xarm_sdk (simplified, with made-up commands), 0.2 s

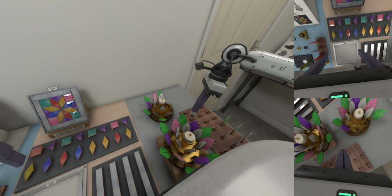R 333 -396 123, 3 21 -98, 70 -70 -13, 2. L 350 270 219, 0 0 -100, 0 -100 0, 128. Base. Camera 146 -38 480, 67 -33 -66, -44 -90 0
right.set_servo_cartesian([333.3, -396.4, 122.5, -172.4, -9.8, 43.9])
right.set_gripper_position(15)
left.set_servo_cartesian([350.0, 269.5, 218.9, -180.0, 0.0, 0.1])
left.set_gripper_position(850)
base.move(0.0, 0.0, 0.0)

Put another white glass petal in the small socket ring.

right.set_servo_cartesian([384.1, -385.3, 129.5, -169.9, -10.2, 26.4])
right.set_gripper_position(0)
left.set_servo_cartesian([350.2, 269.5, 218.9, -180.0, 0.0, 0.1])
base.move(-0.1, 0.1, 0.0)
